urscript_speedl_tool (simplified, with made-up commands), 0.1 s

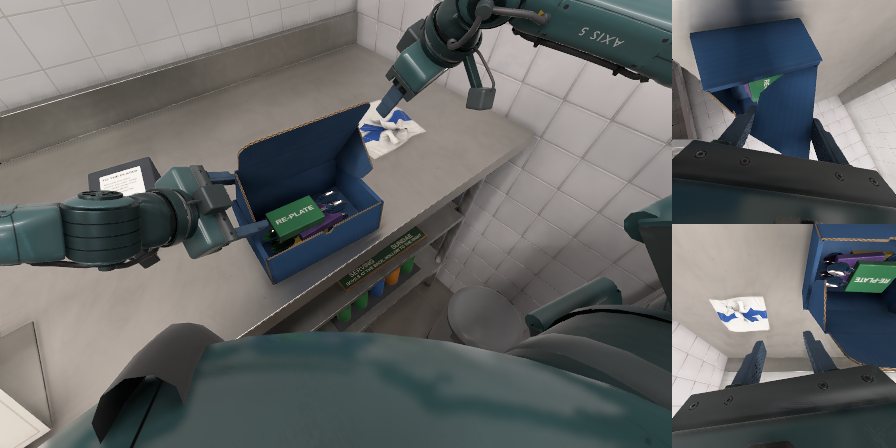R 98 267 474, -28 84 46, -70 15 -69, 53. L -140 364 336, 43 57 70, -46 -53 72, 73. Base. Head -24 51. Camera 509, 0 78 63, 100 0 0

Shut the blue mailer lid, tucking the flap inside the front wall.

right: speedl(in_tool([-0.169, 0.057, -0.047, -0.31, 0.48, -1.35]), a=5)
right: rq_move(126)
left: speedl(in_tool([0.000, 0.000, 0.000, 0.00, 0.00, 0.00]), a=5)
left: rq_move(92)
set_base([0.000, 0.000, 0.00])
set_head([0.00, 0.00])
